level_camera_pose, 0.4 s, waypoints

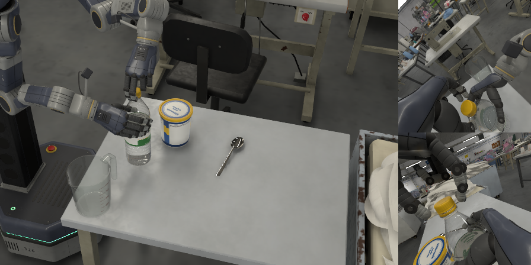R -130 1040 1226, 74 44 51, 60 -9 -80, 66, tips 14 3 124, 20 84 125, 4 84 126, -13 87 122, -27 84 109. L -140 940 1221, 0 100 0, 26 0 97, 46, tips 15 -17 124, 24 -77 125, 6 -77 125, -10 -40 66, -21 -39 60. Camera 1209, 3 67 74, 100 -4 0
R467760556574544551560491420066t500500500i500500500m500500500r500500500l500500500 L465735555500600500526500597046t500500500i500500500m500500500r500500500l500500500

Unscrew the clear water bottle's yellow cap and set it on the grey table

R467760556574544550560491420051t503530498i500483499m500490498r501495500l500496501 Lr500500501
